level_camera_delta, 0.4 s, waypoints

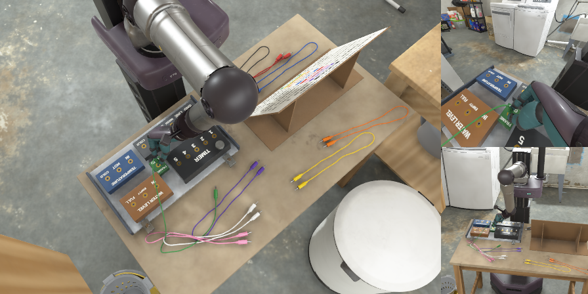R -249 1096 421, -23 85 -48, -82 10 57, 1, tips 13 34 125, 16 54 126, 6 45 63, -10 43 56, -22 42 51. Base. Camera 1149, -5 92 38, 100 5 0

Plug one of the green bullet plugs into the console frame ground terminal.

R501504499500500500499t503511497i501492498m500499501r500499502l501499501 B500500500
